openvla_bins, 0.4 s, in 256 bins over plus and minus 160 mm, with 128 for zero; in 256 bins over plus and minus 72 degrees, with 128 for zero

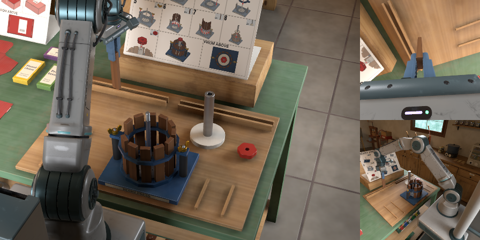R -193 -191 1696, -1 75 66, -58 54 -61, 11. Base. Camera 1186, 1 -75 -66

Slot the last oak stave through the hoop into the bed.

138 150 56 128 150 147 0 128 128 128
